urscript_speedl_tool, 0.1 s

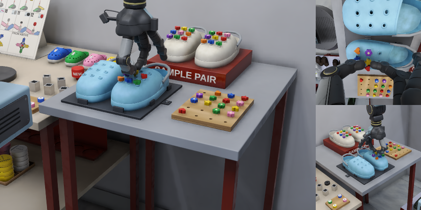R -56 447 1260, 0 100 1, 43 -1 90, 12, tips 0 -20 158, 30 120 160, 0 15 160, -30 119 161. Camera 1386, 1 40 92, 100 -1 0

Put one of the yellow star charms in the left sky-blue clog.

speedl(in_tool([-0.002, 0.000, 0.018, 0.00, 0.00, 0.00]), a=5)
rq_move(255)
set_thumb([0.000, 0.000, 0.000])
set_index([0.000, 0.000, 0.000])
set_middle([0.000, 0.000, 0.000])
set_ring([0.000, 0.000, 0.000])
